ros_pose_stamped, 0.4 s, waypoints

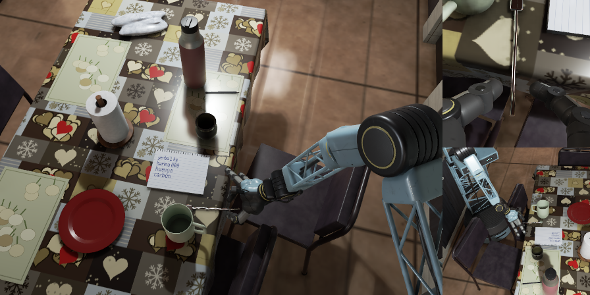R 726 94 29, 32 48 -82, 83 -56 0, 34, tips 0 -30 176, 30 125 157, 0 28 178, -30 125 157. Camera 365 343 1281, 41 -24 -88, -51 -86 0
pose: {position: {x: 0.7259, y: 0.0942, z: 0.0286}, orientation: {x: -0.841, y: -0.449, z: -0.265, w: 0.143}}
gripper: {position: 0.0342}
thumb: {thumb_x: 0.0000, thumb_y: -0.0299, thumb_z: 0.1761}
index: {index_x: 0.0303, index_y: 0.1247, index_z: 0.1570}
middle: {middle_x: 0.0000, middle_y: 0.0276, middle_z: 0.1781}
ring: {ring_x: -0.0303, ring_y: 0.1247, ring_z: 0.1570}

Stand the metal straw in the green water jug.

pose: {position: {x: 0.7253, y: 0.0953, z: 0.0235}, orientation: {x: -0.841, y: -0.449, z: -0.265, w: 0.143}}
gripper: {position: 0.0305}
thumb: {thumb_x: 0.0000, thumb_y: -0.0279, thumb_z: 0.1761}
index: {index_x: 0.0303, index_y: 0.1238, index_z: 0.1574}
middle: {middle_x: 0.0000, middle_y: 0.0266, middle_z: 0.1781}
ring: {ring_x: -0.0303, ring_y: 0.1247, ring_z: 0.1571}
